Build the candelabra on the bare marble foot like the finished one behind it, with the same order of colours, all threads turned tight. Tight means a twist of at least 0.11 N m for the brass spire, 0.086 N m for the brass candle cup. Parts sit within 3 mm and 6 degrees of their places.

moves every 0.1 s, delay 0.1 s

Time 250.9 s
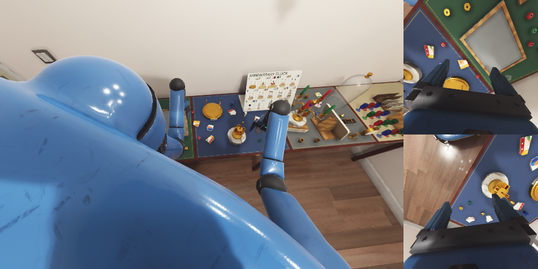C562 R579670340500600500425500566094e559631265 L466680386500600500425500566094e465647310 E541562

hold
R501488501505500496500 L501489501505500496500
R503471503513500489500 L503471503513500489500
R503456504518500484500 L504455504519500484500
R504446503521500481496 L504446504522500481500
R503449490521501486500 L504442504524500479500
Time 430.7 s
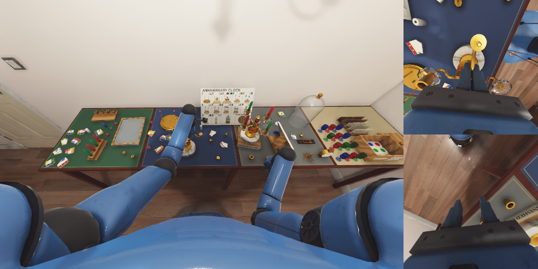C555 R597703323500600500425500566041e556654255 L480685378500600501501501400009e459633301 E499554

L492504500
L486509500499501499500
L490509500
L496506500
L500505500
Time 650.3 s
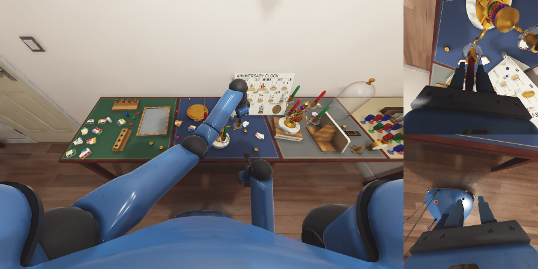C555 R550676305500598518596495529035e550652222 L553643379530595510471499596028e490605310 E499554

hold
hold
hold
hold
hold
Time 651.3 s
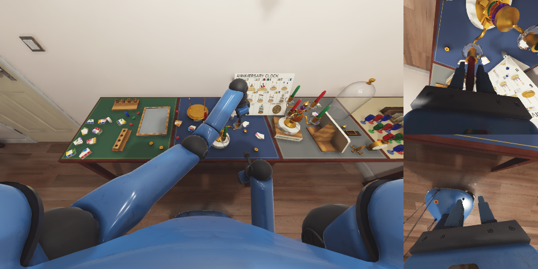C555 R550676305500598518596495529035e550652222 L553643379530595510471499596028e490605310 E499554

hold
L500486500
L500471500
L500462500
L498458500
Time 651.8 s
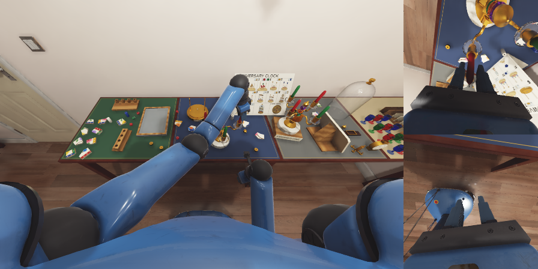C555 R550676305500598518596495529035e550652222 L553635379530595510471499596028e491601311 E499554

L488454501503498499500
L475454502507497498500
L463461503511495497500
L454466503514493495500
L448471502516492494500
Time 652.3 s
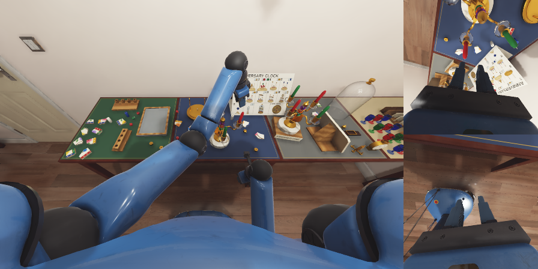C555 R550676305500598518596495529035e550652222 L540611380533591524465488593028e485607312 E499554

L446473501517490494500
L445474499517489494500
L444474497517489495500
L444474496517488495500
L445474495516488495500
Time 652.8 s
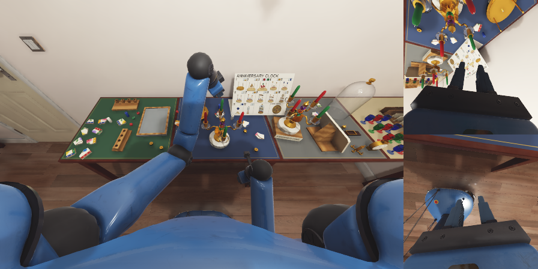C555 R550676305500598518596495529035e550652222 L510595380534574558446465576028e471622308 E499554

L451477495514489497500
L461483495511491498500
L478490497506495499500
L493497499502498500500
hold
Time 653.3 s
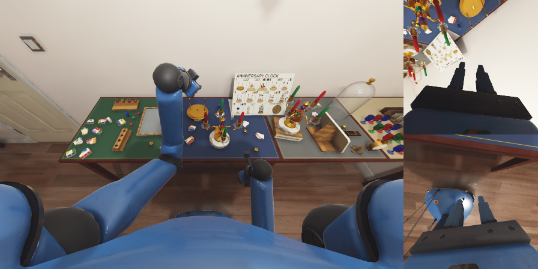C555 R550676305500598518596495529035e550652222 L490586377528558576433455559028e465626307 E499554

hold
hold
hold
hold
hold
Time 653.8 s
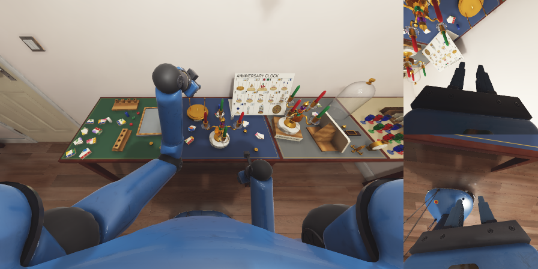C555 R550676305500598518596495529035e550652222 L490586377527558576433455559028e465626306 E499554

hold
hold
hold
hold
hold
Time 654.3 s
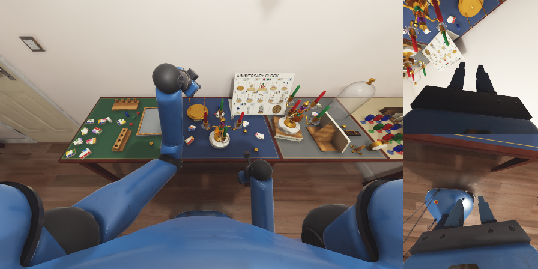C555 R550676305500598518596495529035e550652222 L490586377527559576433455559028e465626306 E499554

hold
hold
hold
hold
hold
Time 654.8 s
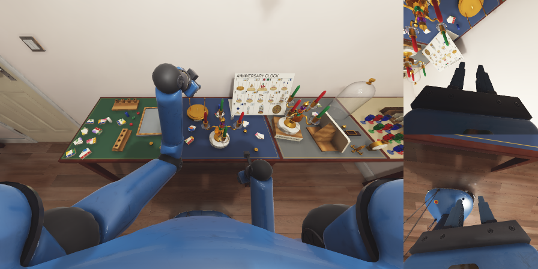C555 R550676305500598518596495529035e550652222 L490586377527558576433455559028e465626306 E499554

done
